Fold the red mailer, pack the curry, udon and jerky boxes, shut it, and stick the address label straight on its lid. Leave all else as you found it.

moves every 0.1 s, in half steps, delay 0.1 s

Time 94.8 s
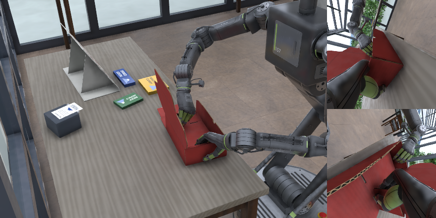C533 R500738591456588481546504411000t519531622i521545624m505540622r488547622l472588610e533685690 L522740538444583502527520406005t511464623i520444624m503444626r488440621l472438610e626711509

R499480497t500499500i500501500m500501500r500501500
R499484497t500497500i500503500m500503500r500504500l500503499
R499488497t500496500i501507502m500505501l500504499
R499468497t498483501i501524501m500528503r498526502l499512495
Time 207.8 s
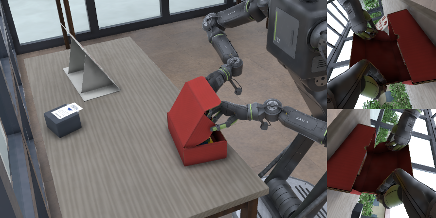C533 R515707595406534498494477403000t513533624i521544623m504551625r488560620l473560609e547670691 L528709541416533457551524417001t513466624i520454623m504446625r488440621l473441609e639700495

R515532506497500522500 L512530501493500521500
R509526504496500517500 L507526504494502515500e559524653
R508522502496500516500 L508526500495500513500e548516687
R507522504498498508500 L511526499498500508500e527504647
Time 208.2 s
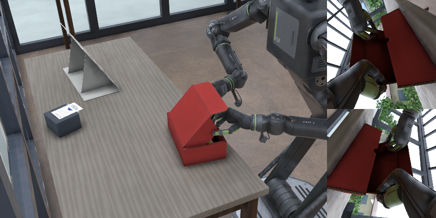C533 R517712596402518497498472404000t514533624i521544623m504551625r488560620l473560609e551677689 L530715542411518457546528416001t513466624i520454624m504447625r488440621l473441609e656706522

R505516503497496503500 L509518496500502506500i500507497m501507497e509498579
R502510500t504515495m500495497l500499500 L505512497
R500504500
L501502496
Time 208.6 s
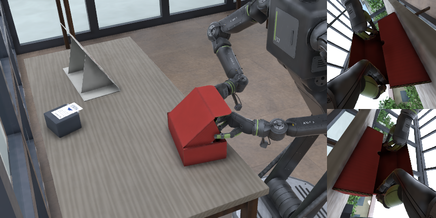C533 R519715596401515495501471404000t514533624i521545624m504551625r488560620l473559609e552679689 L531717542410514458544530415000t513466624i521454624m504446625r488440620l473441609e659707543

hold
Lt503490497i499506497m500506497
Lt501497499i500502499m500502499
L501502496t500501500i500499500m500499500r500499500l500499500
L501504496t500503500i500497500m500497500r500496500l500497500
L503504497t500505500i500495500m500495500r500494500l501496500
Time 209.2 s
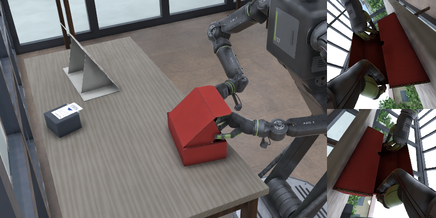C533 R518715596401515495501471404000t514533624i521545624m504551625r488560620l473559609e552679689 L532718542410515458544530415003t512467624i521452624m504445625r488440621l472440609e659707543

L502500499t502516501i501474502m500480501r500484501l500487500
L506500500t502526501i500466501m500472500r500478502l500475500
L520500503t502527500i500465500m500471499r500473501l499472498
L538500503t501516500m500482499r500485500l501484498
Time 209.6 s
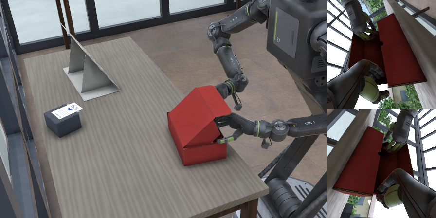C533 R518715596401515495501471404000t514533624i521545624m504551625r488560620l473559609e552679689 L533719542410515458545530416050t514487625i521423626m504421626r488419622l472418610e660706544

L554500499r500493499e545474517
L561500486e552468505
L555498454e547474470
L537494425502498499500e534482445
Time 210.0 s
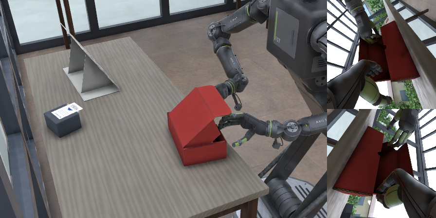C533 R518715596401515495501471404000t514533624i521545624m504551625r488560620l473559609e552679689 L545719540410515458544530416075t515498625i521408625m504408625r488408622l473408608e669701547

L504480425511490488500
L473464442522478477500
Ri499493497m501494497l500498499 L457454456528472472500e458494331
L456450469530472472500e423492337
